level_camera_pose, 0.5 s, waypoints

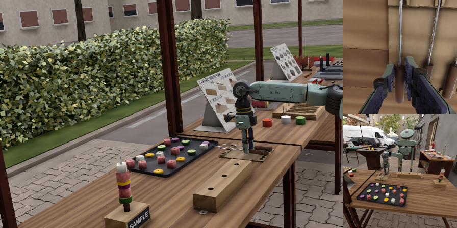R 261 570 1588, 3 100 -4, 48 2 88, 17. Base. Camera 1437, -2 24 97, 100 9 0
R565642647503600496548502588017 B500500500

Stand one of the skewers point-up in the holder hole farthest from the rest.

R558625631469595499534512593000
